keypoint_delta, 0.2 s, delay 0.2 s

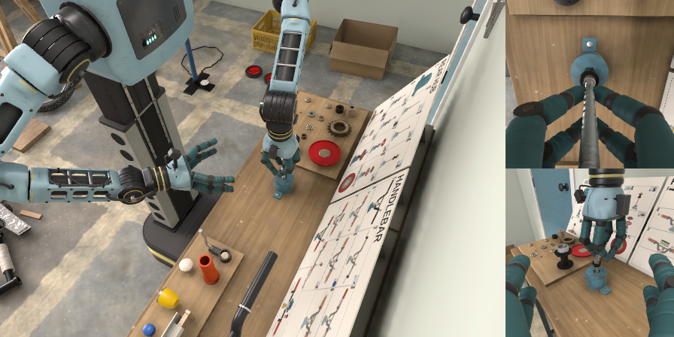R -131 731 570, 91 17 37, 37 1 -93, 112, tips 19 -66 131, 19 66 131, -19 66 131, -19 -66 131. L 23 789 599, 0 100 0, 88 0 -48, 4, tips 19 10 131, 19 -10 131, -19 -6 130, -19 6 130. Base. Camera 905, -5 80 60, 100 7 0

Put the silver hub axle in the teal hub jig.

R500500500t500500500i500500500m500500500r500500500 L500507501497500501505500497t500491495i500514493m500510496r500490496 B500500500
